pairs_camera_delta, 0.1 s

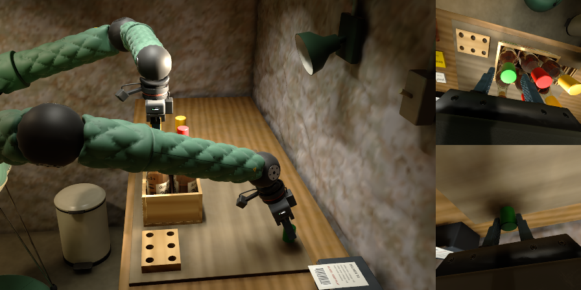R 190 227 1155, 39 80 45, -14 -43 89, 33. L -164 -16 1160, -3 90 44, -14 -44 89, 56. Camera 756, 3 -90 -43

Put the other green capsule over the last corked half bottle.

R: position x=-23 y=-38 z=-7 rotation rx=-0.1 ry=+0.0 rz=-0.1 grip=-2 | L: position x=-6 y=-27 z=-3
